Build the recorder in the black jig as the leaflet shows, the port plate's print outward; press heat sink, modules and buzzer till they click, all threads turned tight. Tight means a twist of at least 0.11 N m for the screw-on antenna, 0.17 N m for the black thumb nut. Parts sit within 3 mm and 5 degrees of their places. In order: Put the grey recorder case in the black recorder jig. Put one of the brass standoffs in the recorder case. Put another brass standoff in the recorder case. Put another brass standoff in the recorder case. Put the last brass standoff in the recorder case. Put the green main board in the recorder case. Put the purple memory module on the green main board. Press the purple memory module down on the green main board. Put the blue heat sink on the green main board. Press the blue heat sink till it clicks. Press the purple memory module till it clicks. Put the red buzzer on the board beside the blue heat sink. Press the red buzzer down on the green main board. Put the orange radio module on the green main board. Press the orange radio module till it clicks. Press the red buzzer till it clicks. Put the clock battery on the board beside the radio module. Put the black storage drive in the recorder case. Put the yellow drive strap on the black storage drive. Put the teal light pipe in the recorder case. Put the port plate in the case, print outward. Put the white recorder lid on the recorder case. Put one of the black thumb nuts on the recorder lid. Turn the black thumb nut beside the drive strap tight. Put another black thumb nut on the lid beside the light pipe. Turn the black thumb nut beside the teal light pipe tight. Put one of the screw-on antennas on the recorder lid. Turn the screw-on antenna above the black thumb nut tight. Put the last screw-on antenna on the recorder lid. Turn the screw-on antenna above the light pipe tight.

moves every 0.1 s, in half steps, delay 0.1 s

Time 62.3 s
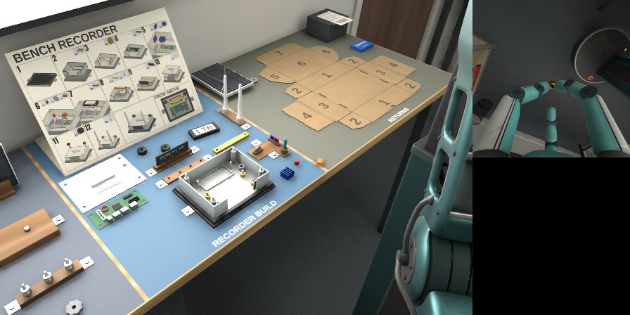C540 R532644237500600500565500576035t500488653i514508652m457525652e557590315

B500500530
R498500502 B500500524
B500500519
B500500512
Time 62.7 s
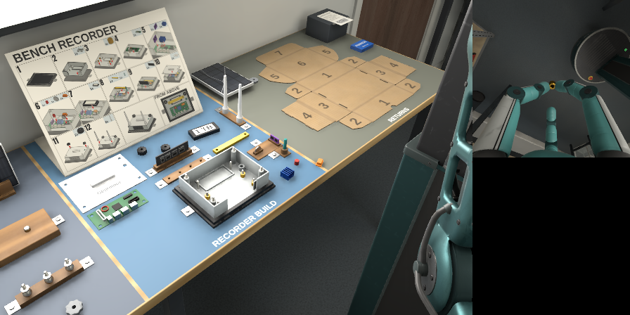C540 R543644233500600500558500582035t500488653i514508652m457525652e561590313

R498498500 B500500506
B496500501
B488500500
B477500499
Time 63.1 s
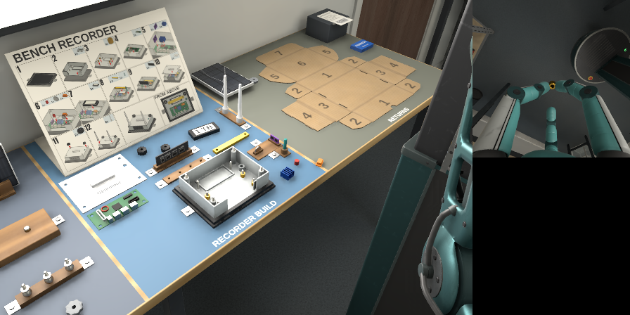C540 R546644232500600500556500583035t500488653i514508652m457525652e562590313

R504498504 B466500500
B456500500
B448500500
B441500500
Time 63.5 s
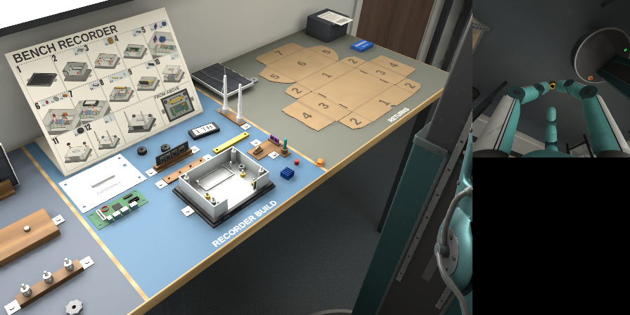C540 R555645241500600500556500583035t500488653i514508652m457525652e571590322

B435500500
B430500500
B428500500
B428500501
